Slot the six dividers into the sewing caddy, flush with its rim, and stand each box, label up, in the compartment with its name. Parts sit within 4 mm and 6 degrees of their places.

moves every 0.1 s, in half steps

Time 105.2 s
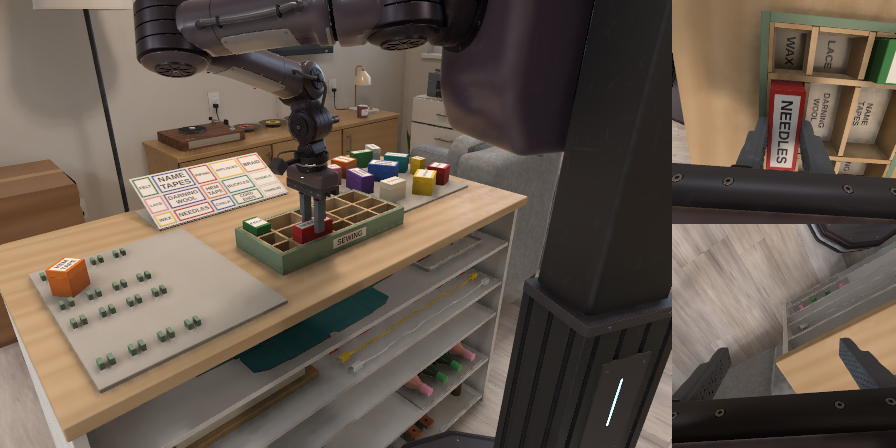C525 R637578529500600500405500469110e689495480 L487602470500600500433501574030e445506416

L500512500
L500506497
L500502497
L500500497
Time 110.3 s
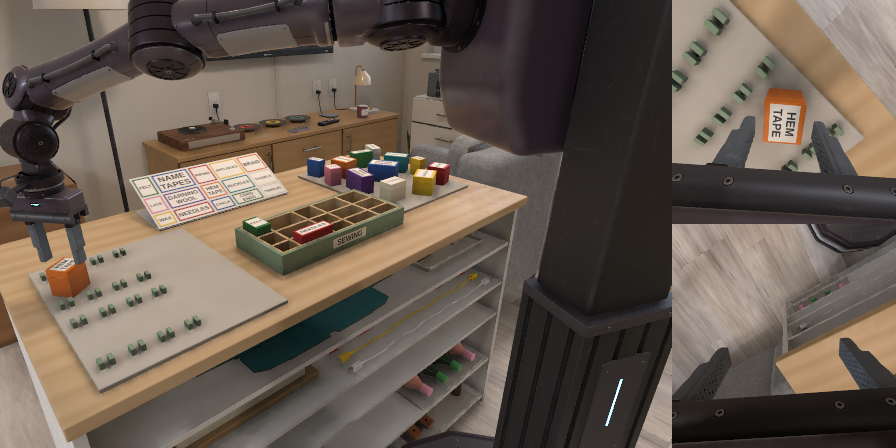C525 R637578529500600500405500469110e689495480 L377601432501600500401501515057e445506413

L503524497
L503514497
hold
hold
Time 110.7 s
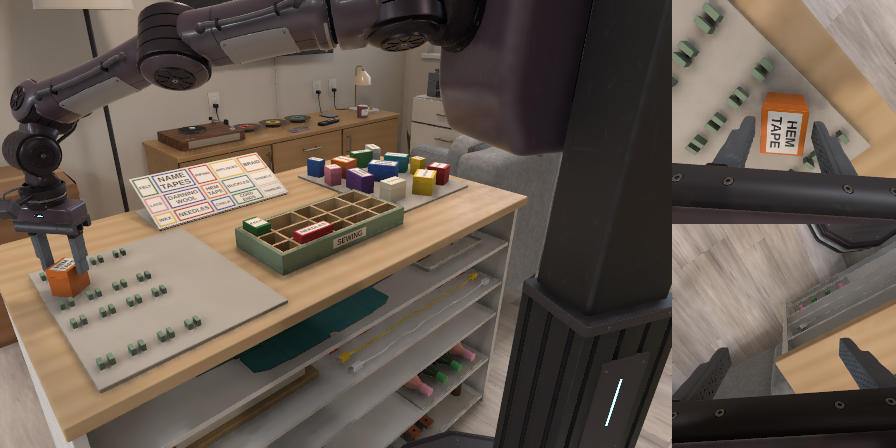C525 R637578529500600500405500469110e689495480 L377605432501600500401501515057e445509415

hold
L504498499500500500482
hold
hold
hold
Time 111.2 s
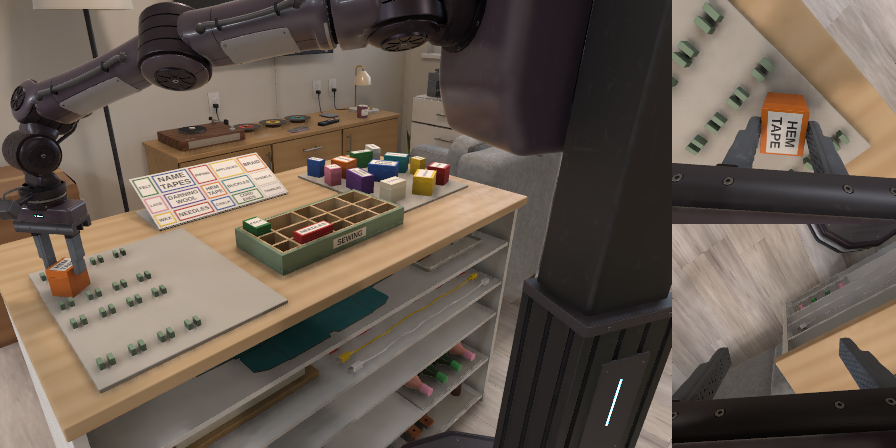C525 R637578529500600500405500469110e689495480 L377605432501600500401501515043e446510416

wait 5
L503498497
hold
hold
hold
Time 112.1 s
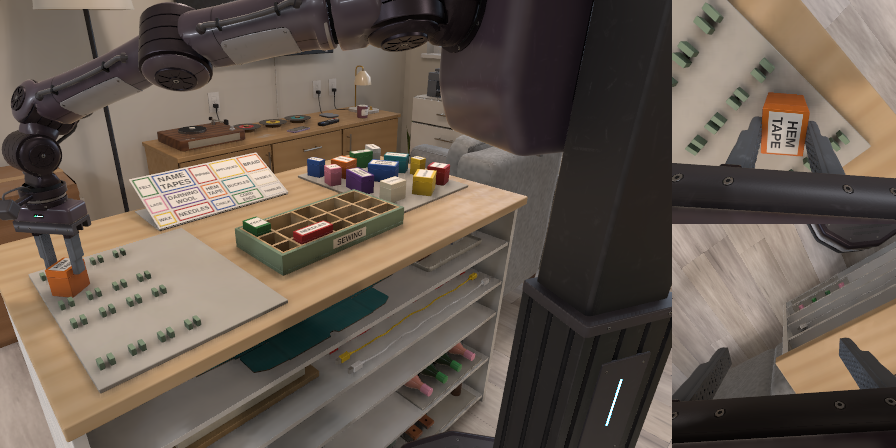C525 R637578529500600500405500469110e689495480 L377605432501600500401501515042e446510416

L504486499
L507474499
L517450504500502500500
L532426512500504500500
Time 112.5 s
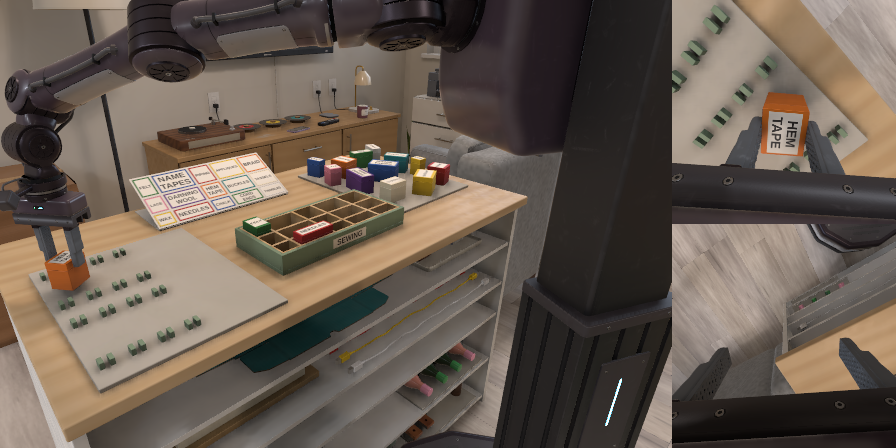C525 R637578529500600499405500469110e689495480 L378599433501600500401501515042e444505410

L555416523500508500500
L576420535500512500500
L595440544500516500500
L607464552500518500500
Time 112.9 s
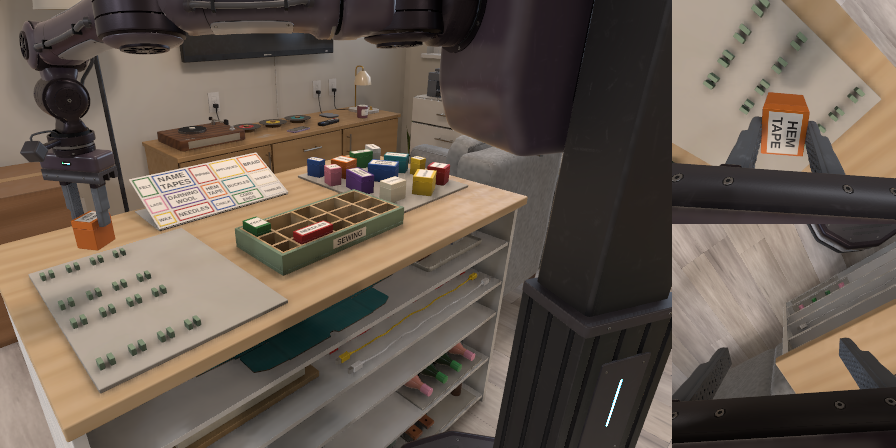C525 R637578529500600500405500469110e689495480 L393583440500600500403500524042e445497391

L613482555502518499500
L613494555500518497500
L614500554500518497500
L615500556502520499500
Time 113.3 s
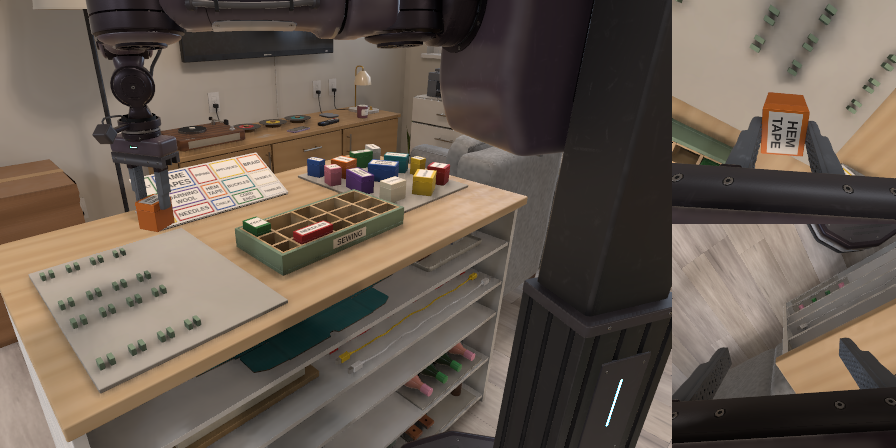C525 R637578529500600499405500469110e689495480 L417581453500600500407500537042e446496387

L614500554502520499500
L614500554499518498500
L611500554499518498500
L611498554502518499500
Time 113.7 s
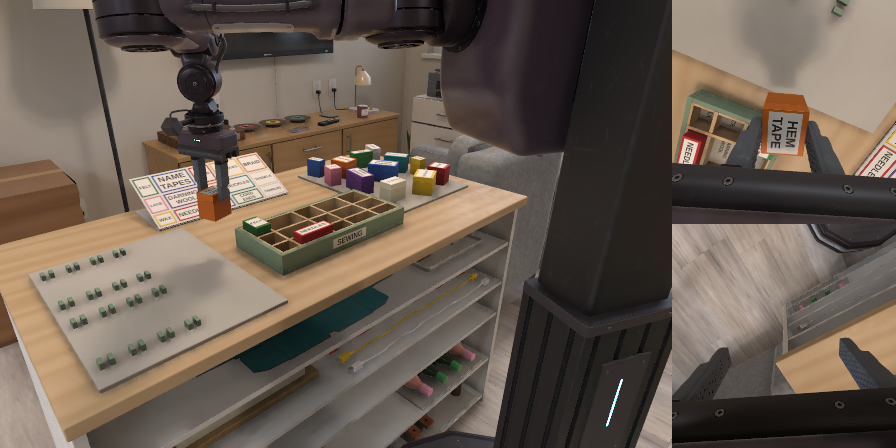C525 R637578529500600500405500469110e689495480 L441581465500600500413500550042e444497394

L611498554502518499500e493502565
L611498554502520499500e495498576
L610498555502520499500e500492588
Re498502504 L610498552499518498500e508480597
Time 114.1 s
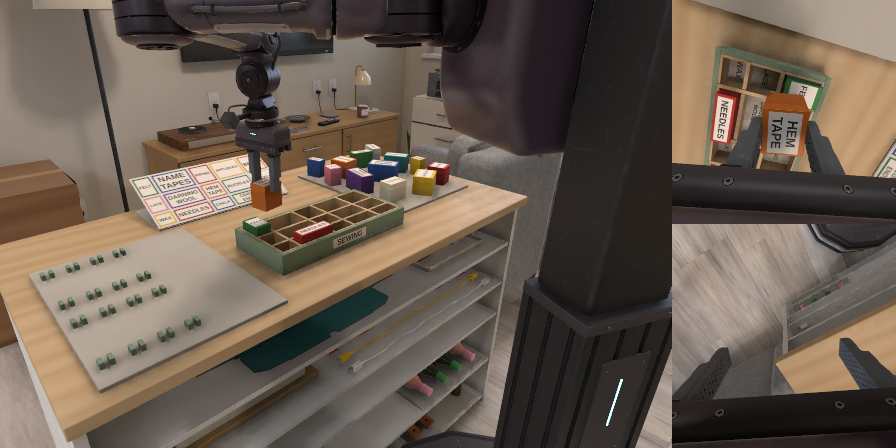C525 R637578529500600499405500469110e689495480 L466581478500600501421500562042e443497409

Re500500506 L609498551500518500500e517462605
L603502548502516499500e526454602
L585516539502514499500e532466594
L563532530500512500500e530488577
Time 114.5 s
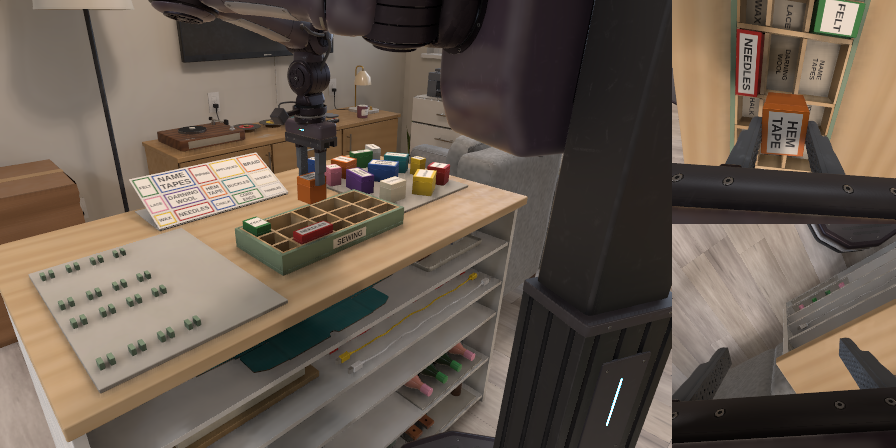C525 R637578529500600499405500469110e689495480 L488583489500600500430500571042e448488431

L539534517e521506551
L519526507502502499500
L506514500
hold
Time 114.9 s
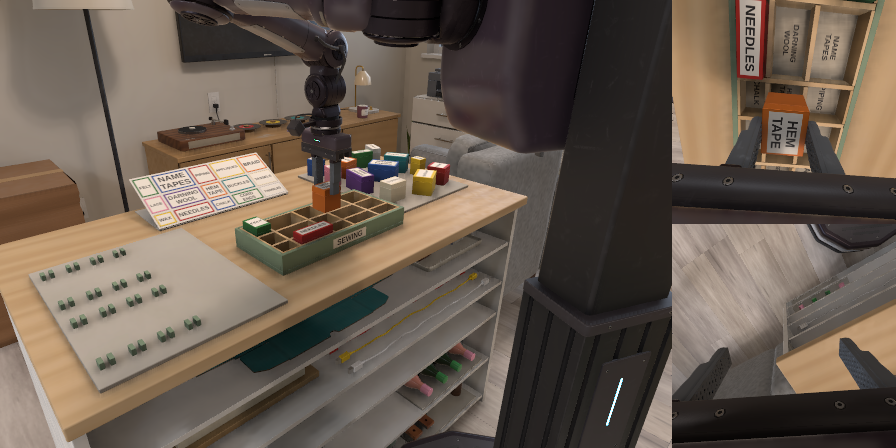C525 R637578529500600499405500469110e689495480 L493589491500600500432500573042e451490438

L499498498
hold
hold
hold
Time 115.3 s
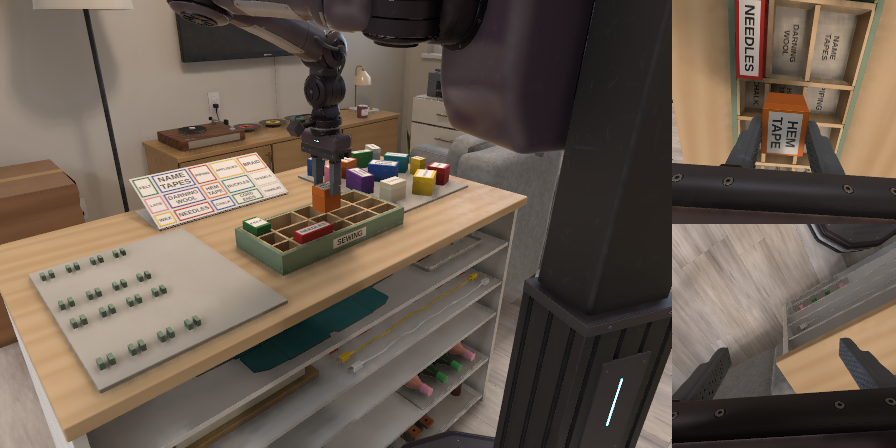C525 R637578529500600499405500469110e689495480 L493589491500600500432500573042e451490438

L497500497
L495500497
hold
hold
L499500498
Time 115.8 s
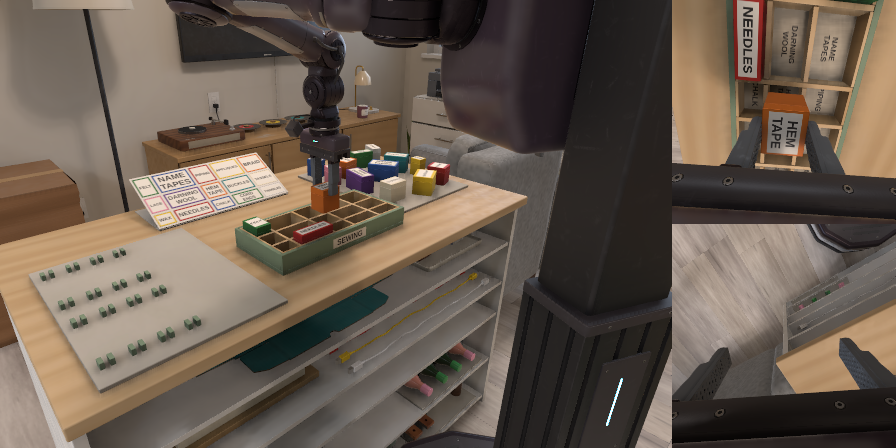C525 R637578529500600500405500469110e689495480 L493589491500600500432500573042e451490438

L499506498
L500514497
L500524497498502501500
L500530497
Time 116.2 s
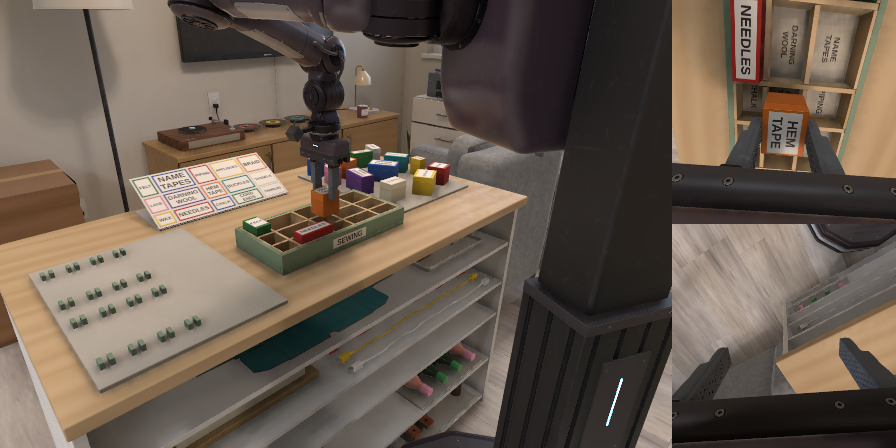C525 R637578529500600500405500469110e689495480 L493592491500600500432500573042e451491439

L500528497
L499522498
L500528500
L500534500
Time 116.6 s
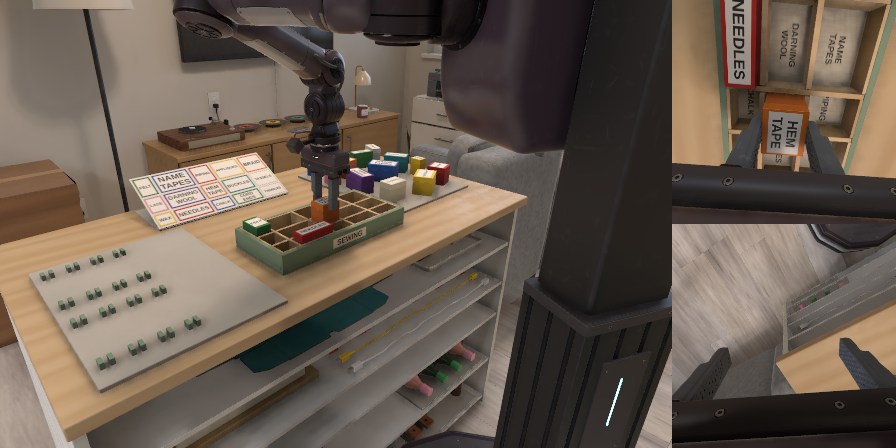C525 R637578529500600500405500469110e689495480 L493598492500600500432500574042e452494440

L500532500
L500524500
L500514497502500499500
L499506498
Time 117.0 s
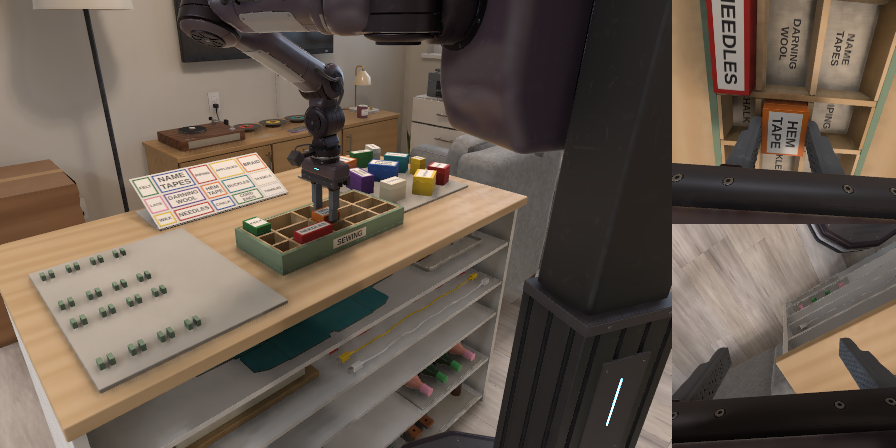C525 R637578529500600499405500469110e689495480 L493604492500600500432500574042e453497442

hold
hold
hold
L499500498500500500509
hold
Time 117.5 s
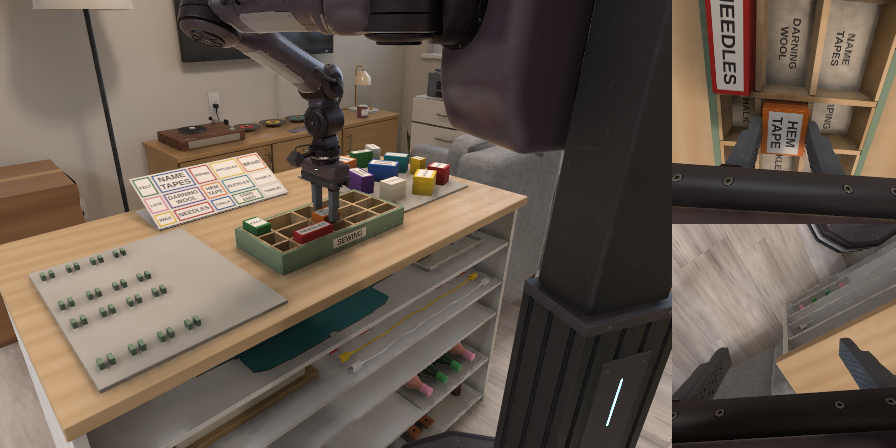C525 R637578529500600499405500469110e689495480 L493604492500600500432500574042e453497442

hold
hold
hold
L500500497
L500498497
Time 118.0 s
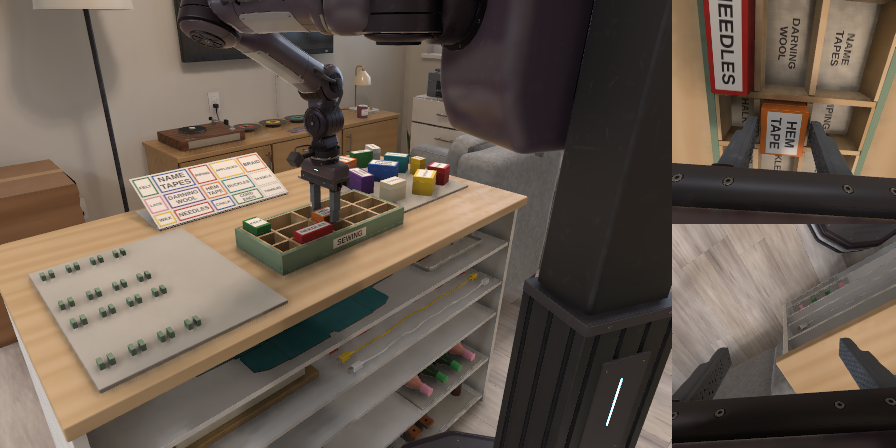C525 R637578529500600499405500469110e689495480 L493605492500600500432500574051e453498442

L500486497
L499472496
L489458488
Re498500504 L479452476e485472471
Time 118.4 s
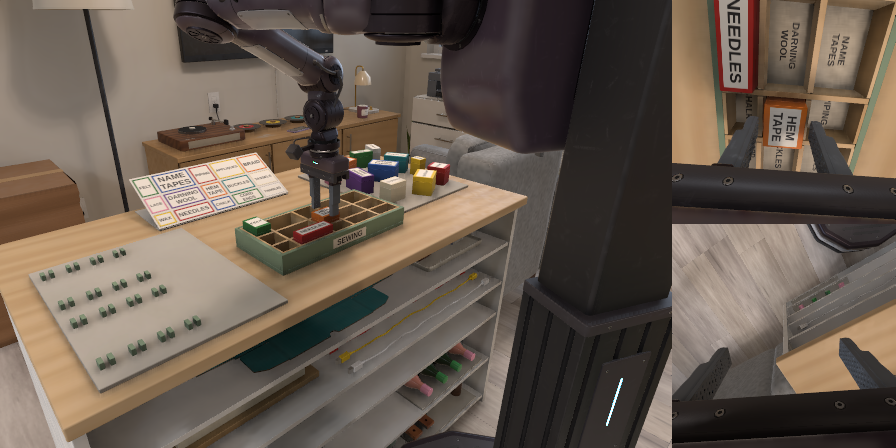C525 R637578529500600499405500469110e689495480 L492599491500600500432500574051e451495439

L462454459
L445456444
L442440440
L447424446
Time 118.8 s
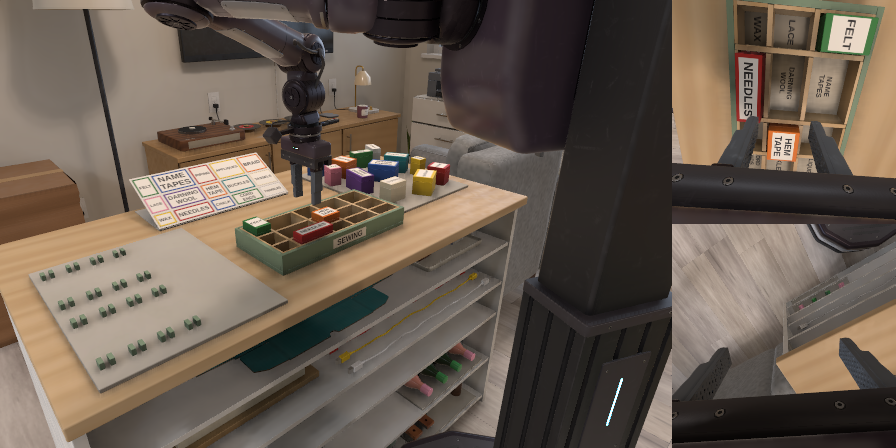C525 R637578529500600499405500469110e689495480 L482588480500600500432500574051e445490422

L464436462
L483460480
L495482494
L499494498
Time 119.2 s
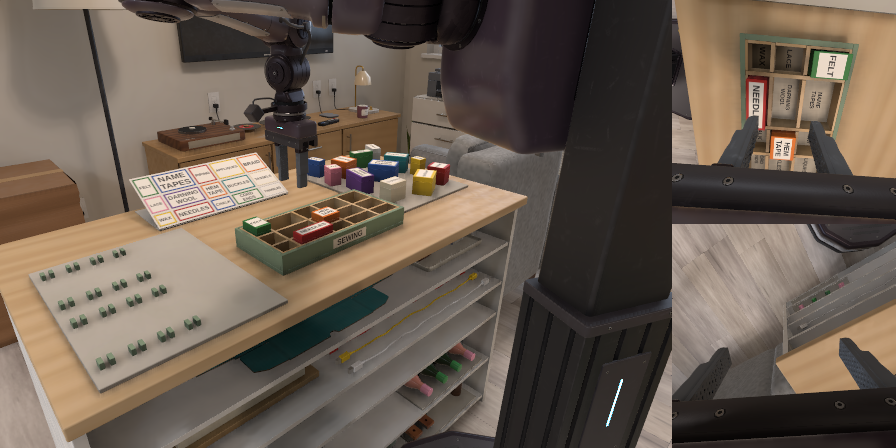C525 R637578529500600500405500469110e689495480 L477578475500600500432500574051e444489413

hold
hold
hold
hold
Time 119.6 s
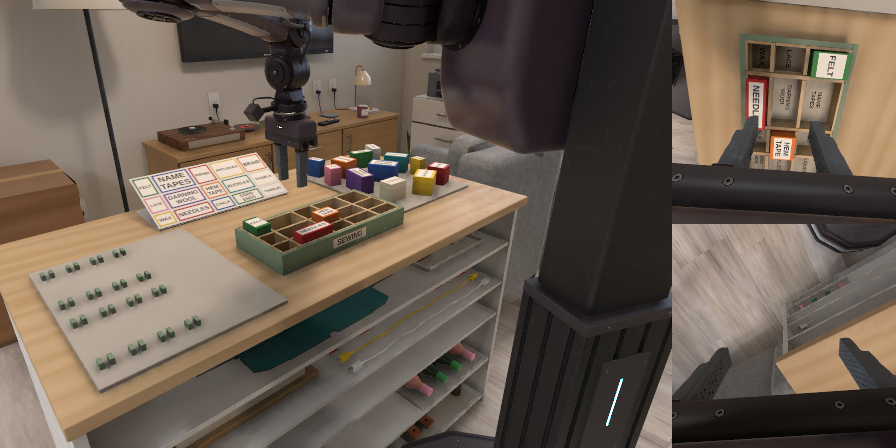C525 R637578529500600499405500469110e689495480 L477578475500600500432500574051e444489413

B500500502
B499498506
B499496513
B498494520
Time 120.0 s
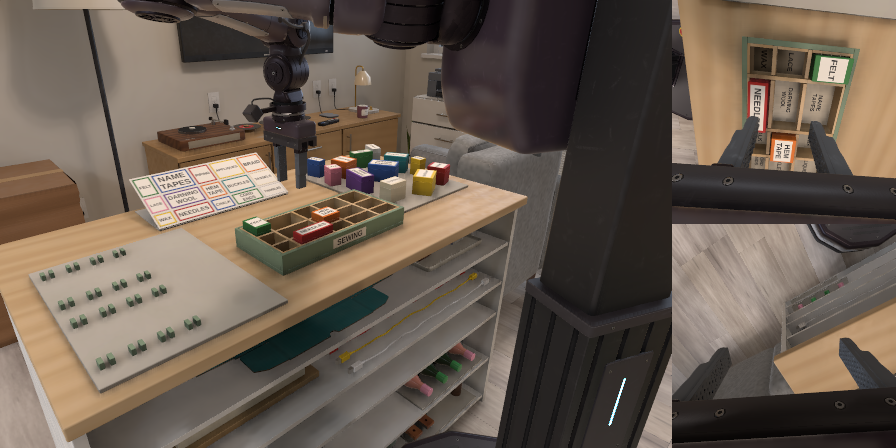C525 R635578530500600500405500467110e688495482 L476578473500600500431500572051e445489410

B498492526
B497489532
B497487538
B496486545
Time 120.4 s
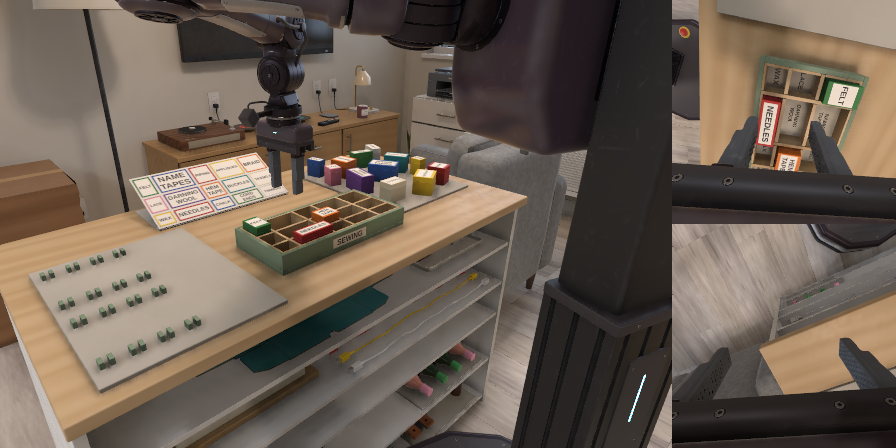C525 R628578535500600500409500458110e685495493 L475578463500600500424500565051e450489398

B496485550
B495483555
B495481560
B495479565
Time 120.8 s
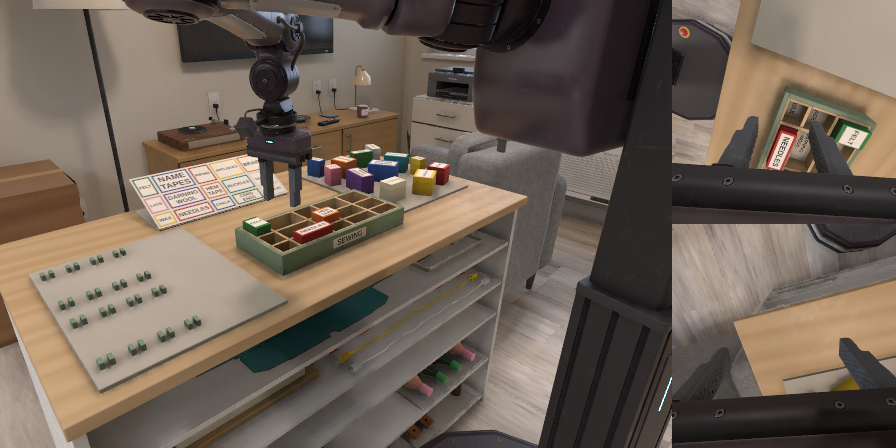C525 R613578543500600500417500444110e677495511 L474578446500600500414500552051e461489377

B495478569
B494477572
B494476575
B494475578
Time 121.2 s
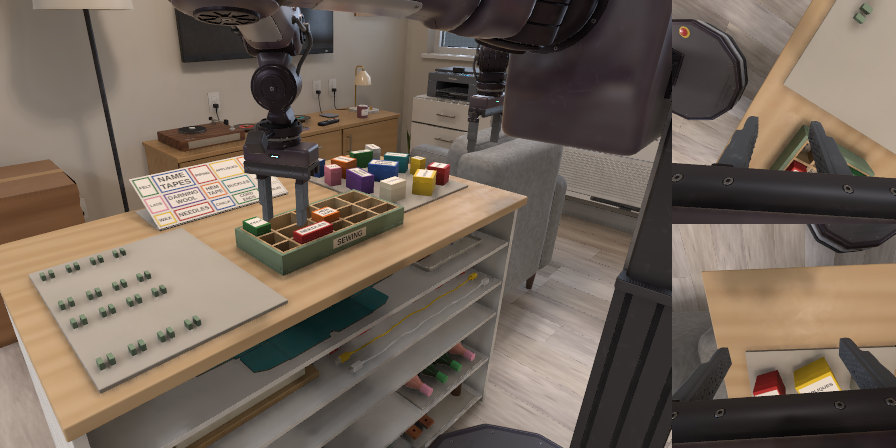C525 R593578548500600500432500427110e662495531 L478578424500600500405500532051e480489353

B494475580
B494474581
B494474583
B494474584
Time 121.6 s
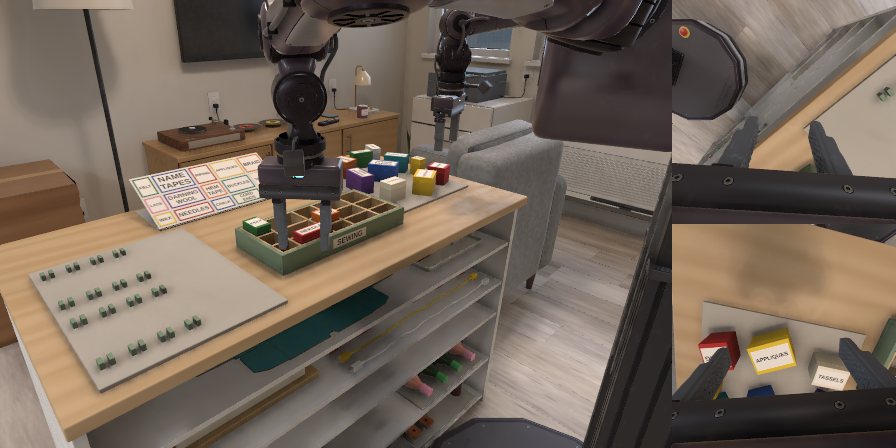C525 R568578549501600500452500412110e639495550 L489578400500600500400500507051e508489332

B494474583
B494473582
B494474581
B494475579
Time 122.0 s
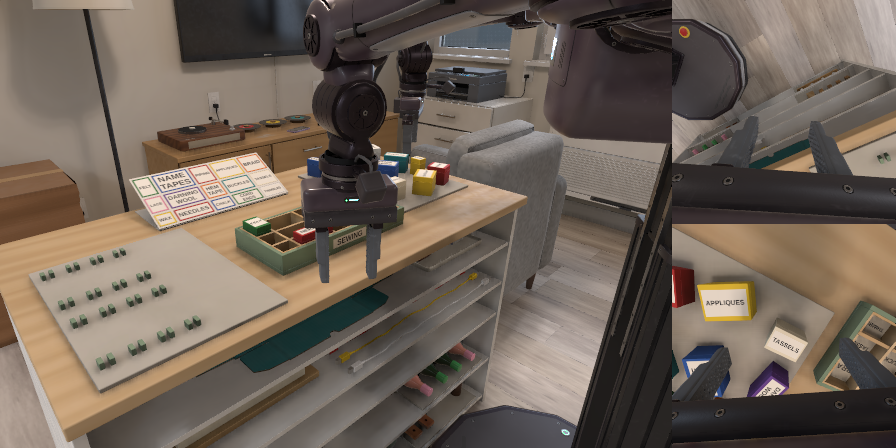C525 R544578544501600500476500403110e613495563 L505578379500600500402500481051e541489319

B495476577
B495476575
B495477572
B494479568
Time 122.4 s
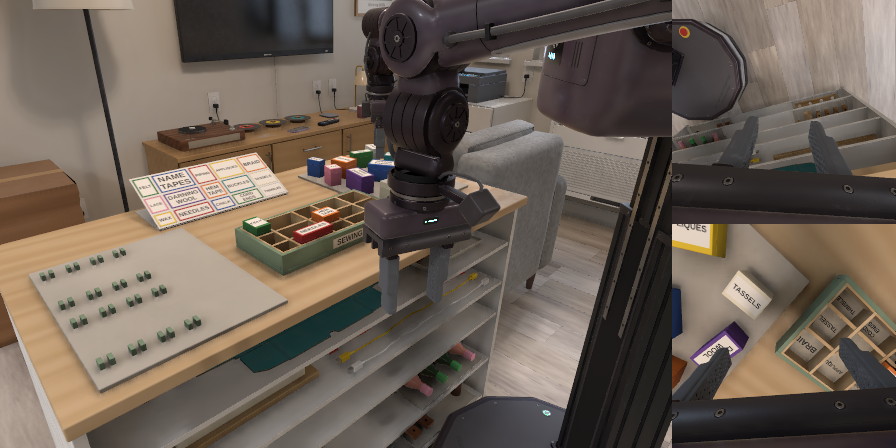C525 R523578534501600500499500400110e586495568 L523578365500600500409500459051e572489314

B495480563
B495481559
B496483554
B496485548
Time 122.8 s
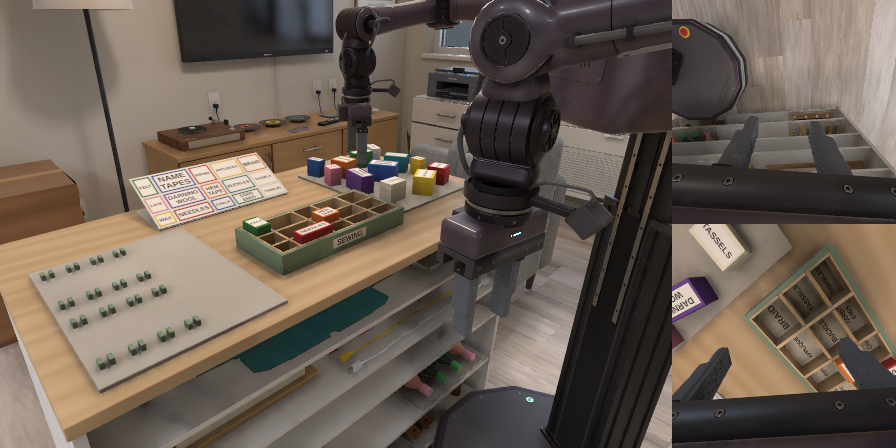C525 R510578523501600500517500402110e565495568 L541578357500600500418500443051e598489316

B496487543
B497488537
B497490531
B498492524
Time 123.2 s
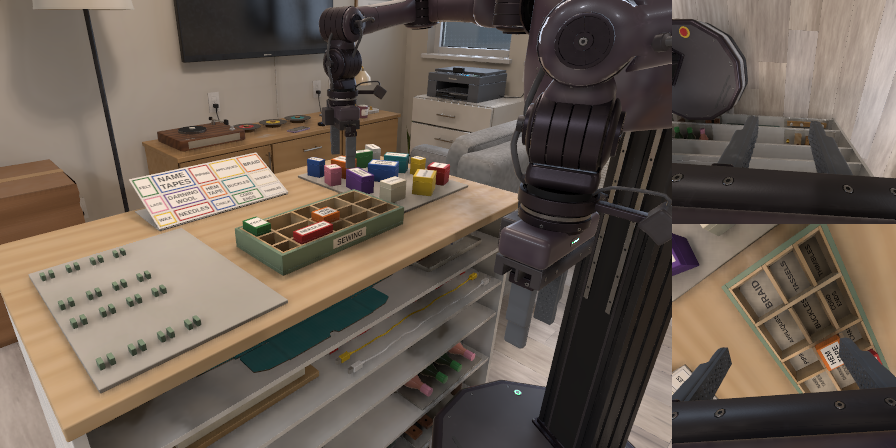C525 R502578514501600500529500404110e552495565 L552578353500600500425500434051e614489319

B498495518
B499497511
B499499505
hold
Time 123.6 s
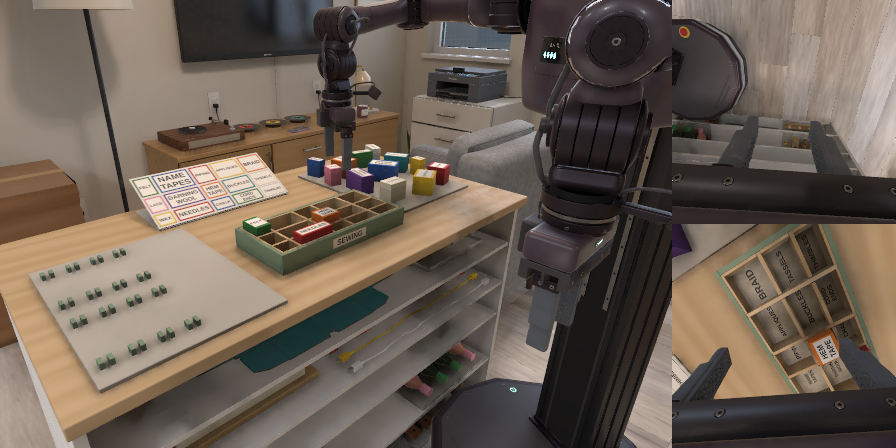C525 R500578511501600500532500405110e547495564 L556578352500600500428500431051e619489321

hold
hold
R507500505500496500460
R513504512500490500460
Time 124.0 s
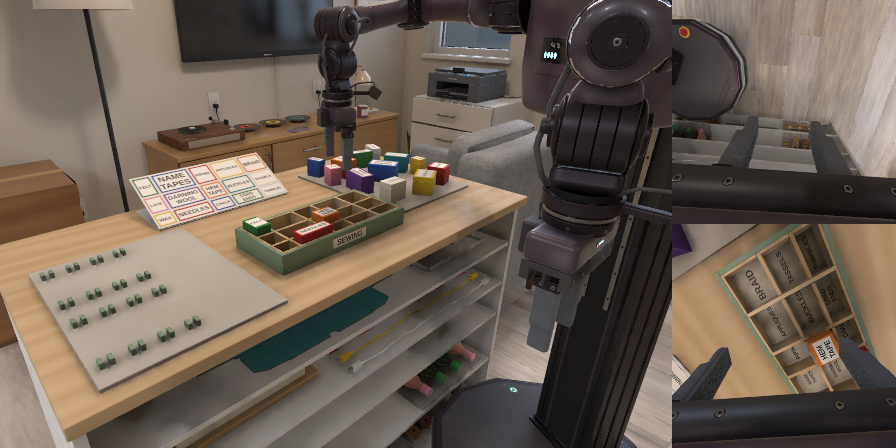C525 R500578512501600500534500406110e548495565 L556578352500600500428500431051e619489320

R531512526500476500460
R550518544500460500500
R574524566500442500469
R588526579500426500500
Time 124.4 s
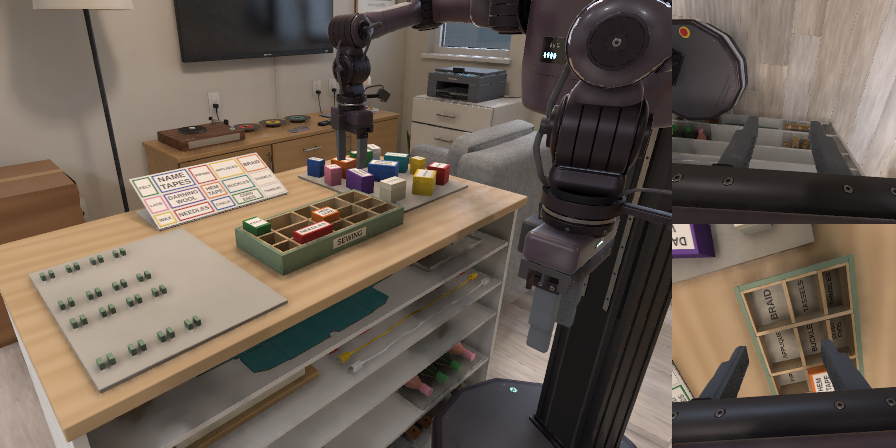C525 R510582521501600501560500420070e560495571 L556578352500600500428501431051e619489320

R595528584500420500500
R597526586500418500500e629492525
R595524587500418500500e630488511
R595522587500418500500e628478497
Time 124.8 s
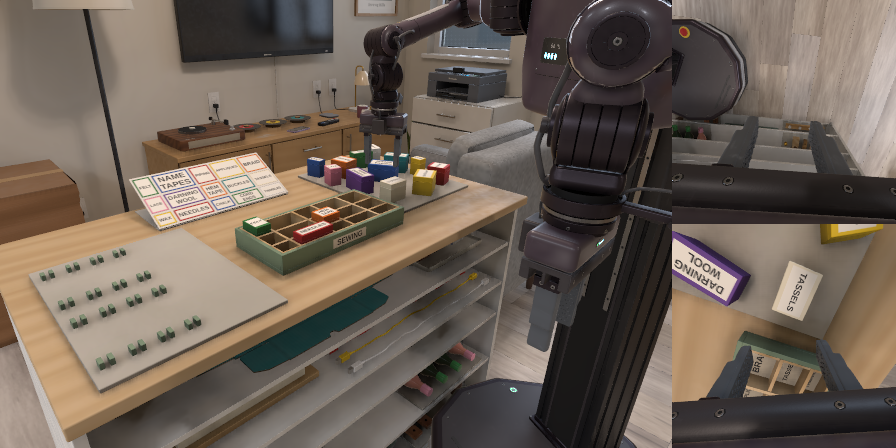C525 R531588541500600501595500469063e589493577 L556578352500600500428500431051e619489321

R597514586500416500500e623466485
R598506587500416500500e615462473
R598502587500416500500e604456464
R598500587500418500500e591454458
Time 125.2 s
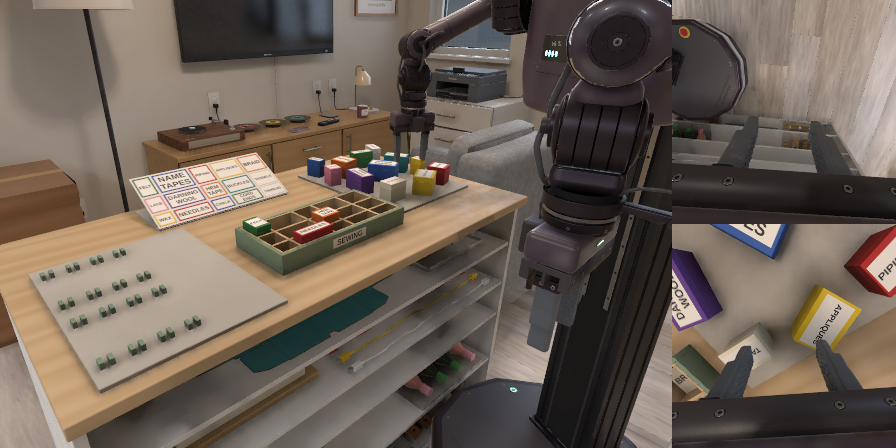C525 R552591560500600500595500531063e615485571 L556578352500600500428500431051e619488321

R594498585500418500500e555430460
R590502581500422500500e509404468
R575512567500434500500e476414481
R558524553500448500500e462444496
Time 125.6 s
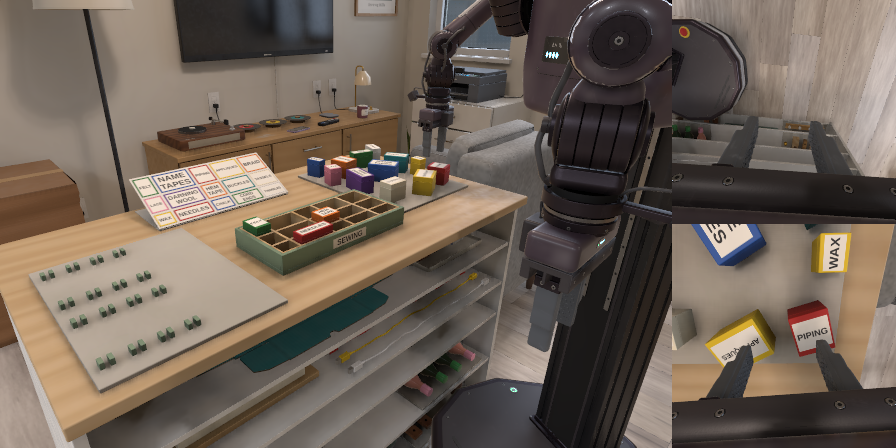C525 R571592577500600500564500577063e620467564 L556578352500600500428500431051e619489321

R536526535500466500500e464474505
R520522517501484502500e474492507
R510512505
hold
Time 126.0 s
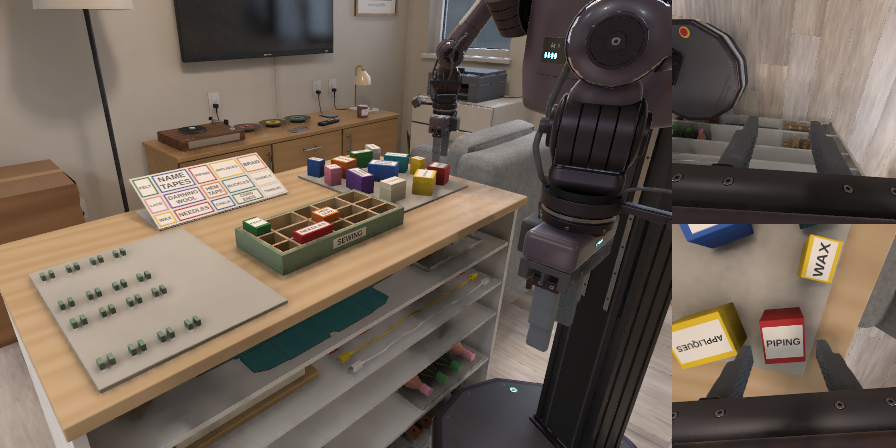C525 R576596582500600500550500586063e614464565 L556578352500600500428500431051e619489321

R502498499500500500500
hold
R502500499
R502510499
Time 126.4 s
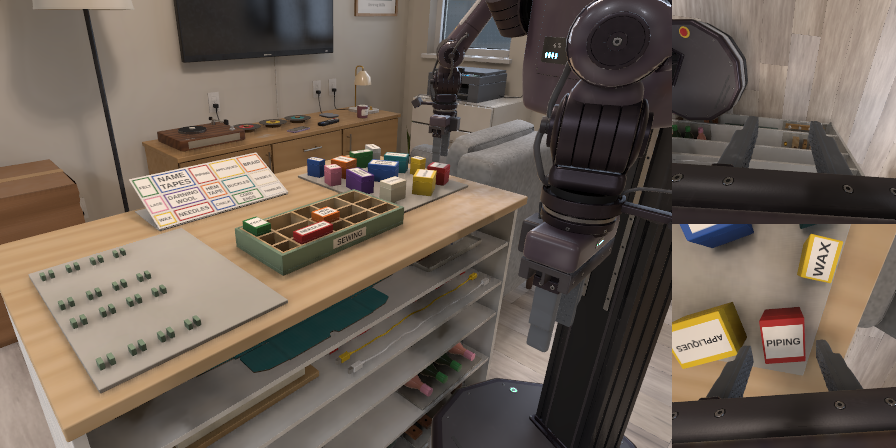C525 R576597582500600500550500586063e614464565 L556578352500600500428500431051e619489321

R499520498e477506513
R500530500500502500500e464508516
R503536500e469516516
R502528499
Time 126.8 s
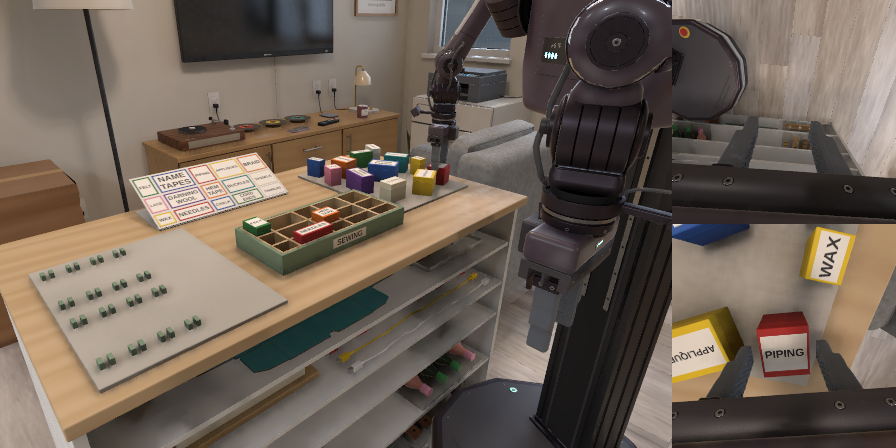C525 R575604582500600500551500586063e608467568 L556578352500600500428500431051e619489321

R503516500
R503506500
hold
hold
R502500499500500500482
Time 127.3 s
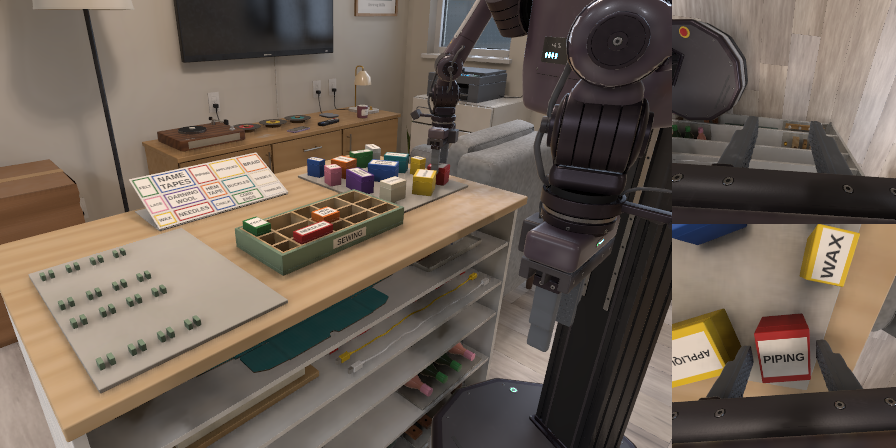C525 R576605582500600500551500586063e607468569 L556578352500600500428500431051e619489321

hold
hold
hold
hold
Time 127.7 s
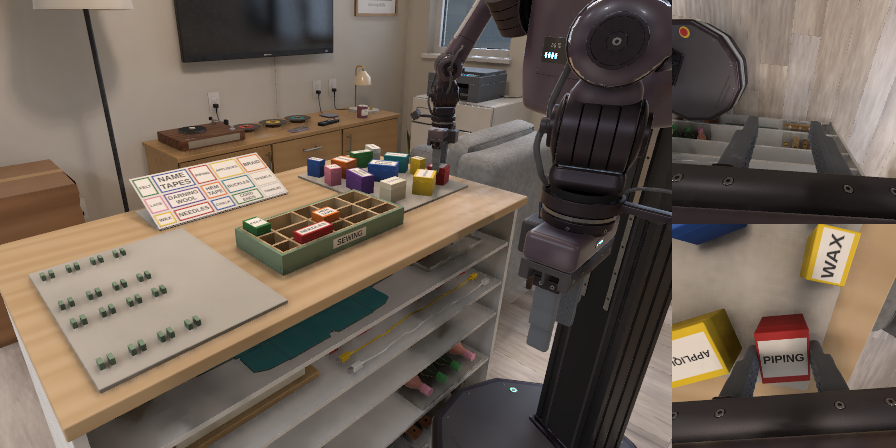C525 R576605582500600500551500586048e607468569 L556578352500600500428500431051e619489321

hold
hold
R502500499500500500497
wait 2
R502488499
R502470499
R497444497
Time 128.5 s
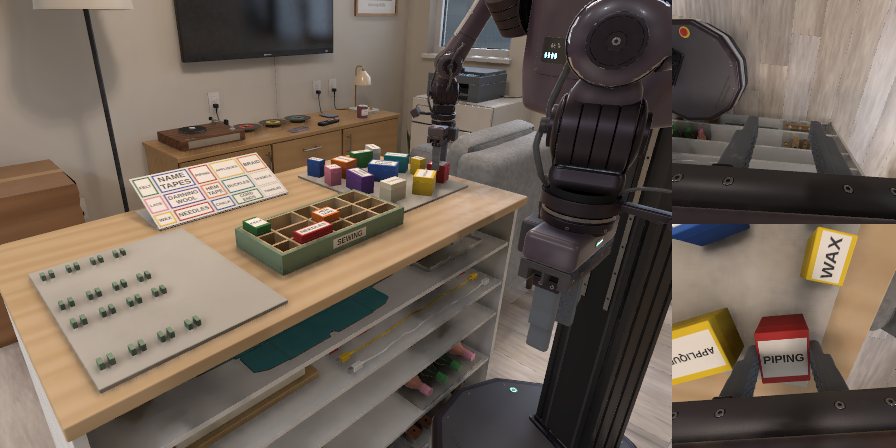C525 R575602582500600500551500586048e608466568 L556578352500600500428500431051e619489321

R491420489e506438468
R471412473500502500500e501434465
R448420453500506500500
R425448433500508500500
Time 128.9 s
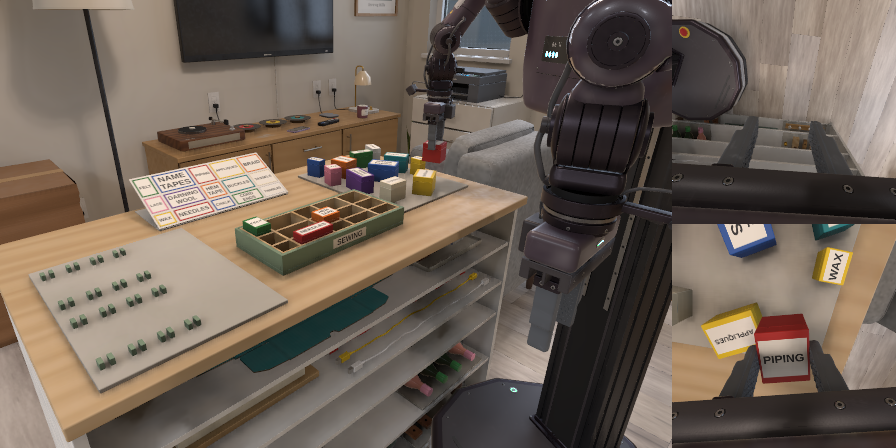C525 R569585576500600500553500585048e610454561 L556578352500600500428500431051e619488321

R410474422500508500500
R403492417498508501500
R400498417498510501500e439546540
R401500414500510500500e426560543
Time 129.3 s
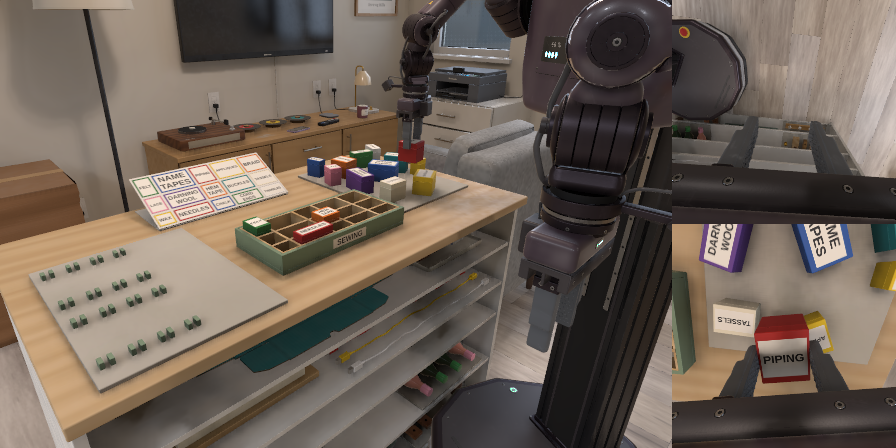C525 R548581558500600500558500581048e600459567 L556578352500600500428500431051e619488321

R401498414500508500500e414568538
R401498414500508500500e404576531
R401500414500510500500e398586523
R402500413498510501500e394598510
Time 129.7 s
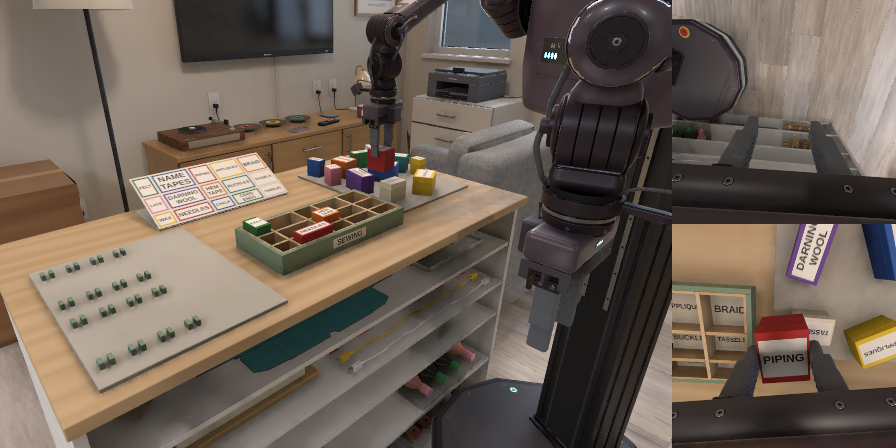C525 R525581539501600500564499577048e579475574 L556578352500600500428500431051e619489321

R407498419498508501500
R436498442500506500500
R468498467
R482498479
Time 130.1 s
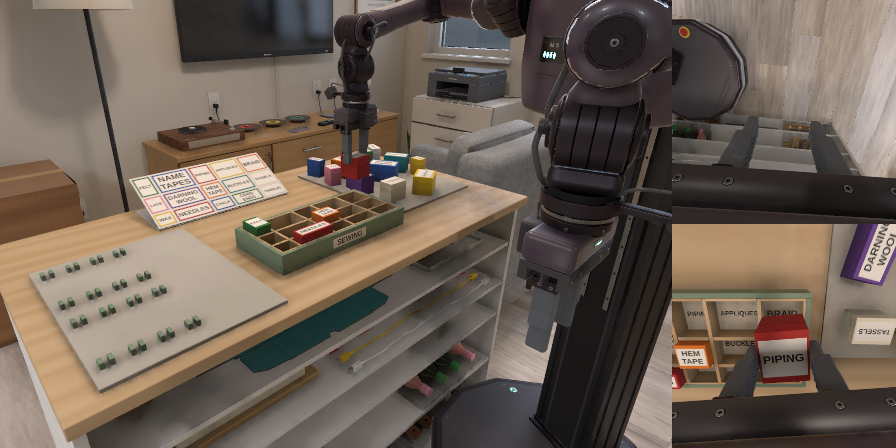C525 R510581526501600500567500574048e563491572 L556578352500600500428501431051e619488320

R481498482500502503500
R481500482
R480500480500502500500
R479498482
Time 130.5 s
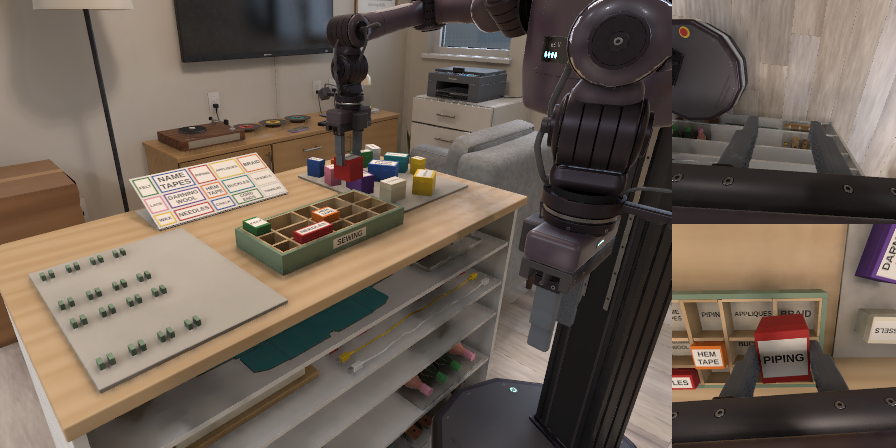C525 R506581522500600500568500573048e558497570 L556578352500600500428500431051e619488321

R480500480500502500500e470520487
R477500477e466506482 Le498500501
R461496465500504500500e448502471 Le498500501
R444496451500506500500e430504457
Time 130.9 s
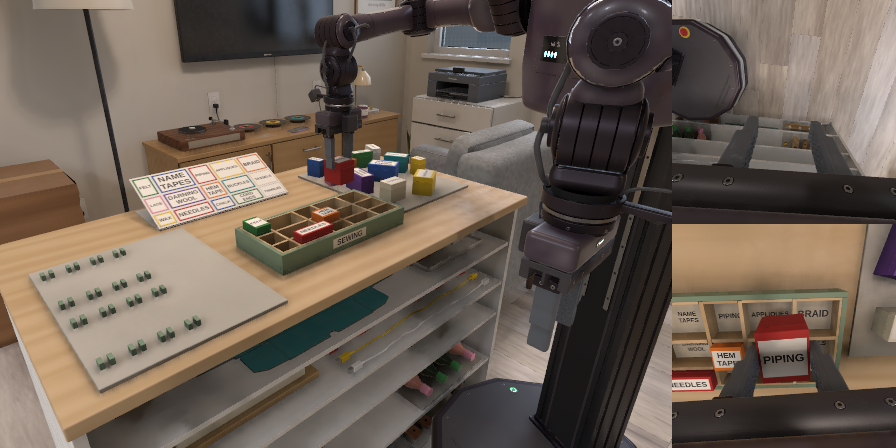C525 R499582516501600500570500571048e550499566 L556578352500600500428500431051e619489320

R434502443501506502500e424502447
R437518444501506502500e430498444
R446530451e438494445
R466530471498502501500e461496462
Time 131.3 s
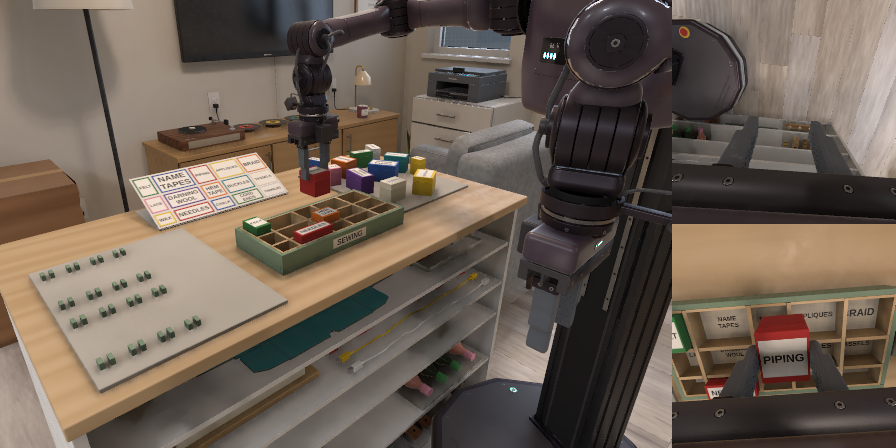C525 R485586504501600500573499569048e535499554 L556578352500600500428501431051e619489321

R487524488498502501500e477498477
R499514498
R502502499
hold
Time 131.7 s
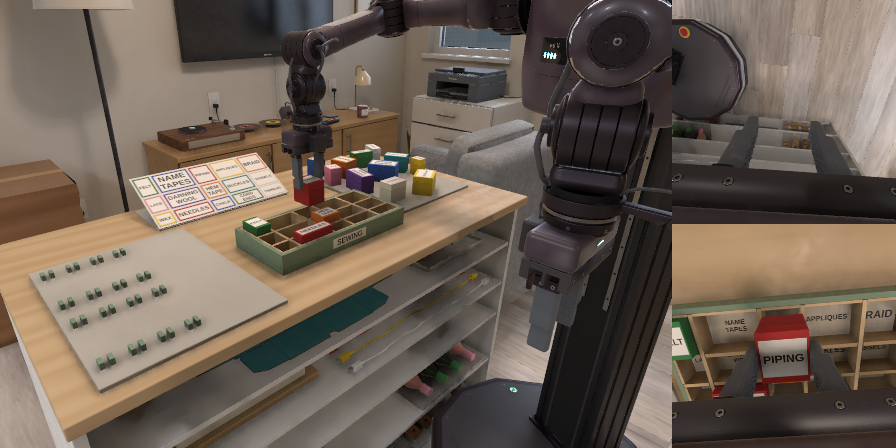C525 R483589502500600500573500568048e533498552 L556578352500600500428500431051e619489320

hold
R502506499
R502514499
R502524499
